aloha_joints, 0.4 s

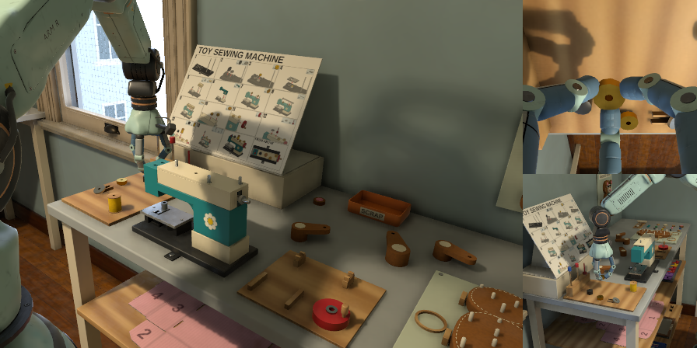R joints -34 48 73 -6 53 -112, 493 348 65, 0 0 -100, -86 51 0, 19, tips 0 -18 146, 15 9 145, -15 9 145. Torso joints 271. Base. Camera -125 -429 435, 76 53 -37, 58 -81 5
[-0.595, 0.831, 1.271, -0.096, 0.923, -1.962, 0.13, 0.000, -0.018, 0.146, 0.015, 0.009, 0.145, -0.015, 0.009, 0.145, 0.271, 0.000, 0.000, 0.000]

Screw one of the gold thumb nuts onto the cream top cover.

[-0.602, 0.692, 1.258, -0.088, 1.071, -1.993, 0.03, 0.000, 0.001, 0.135, -0.006, -0.006, 0.131, 0.007, -0.005, 0.131, 0.271, 0.000, 0.000, 0.000]
